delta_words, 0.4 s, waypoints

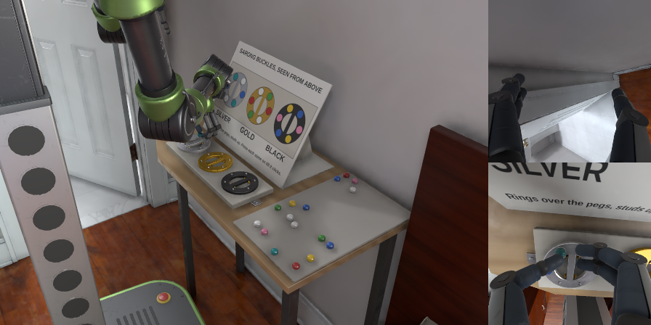R -130 712 1264, 0 100 0, 70 0 -72, 15, tips 0 -17 128, 12 16 131, -12 16 131. L -303 490 1813, 9 66 75, 16 73 -66, 126, tips 0 75 145, 12 -74 147, -12 -74 147. Base. Camera 749, 0 54 84, 100 1 0

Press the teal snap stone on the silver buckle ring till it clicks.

R down 15 near 1 tipaway 0 open 1t500498503i500500500m500500500 L right 0 tipaway 0 B500500500
